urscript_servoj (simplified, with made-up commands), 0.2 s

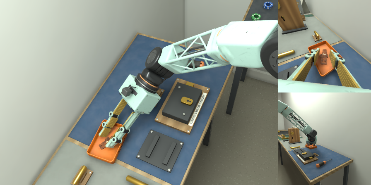R joints 13 67 67 69 57 66, 1111 30 37, 35 72 -60, 85 -51 -12, 47. Torso joints 146. Camera 683 345 990, 35 -46 -82, -88 -45 -13
servoj([0.2182, 1.1712, 1.1647, 1.1994, 0.9911, 1.1453])
rq_move(187)
set_torso([0.146])

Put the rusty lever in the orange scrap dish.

servoj([0.2183, 1.1552, 1.1723, 1.1945, 0.9942, 1.1544])
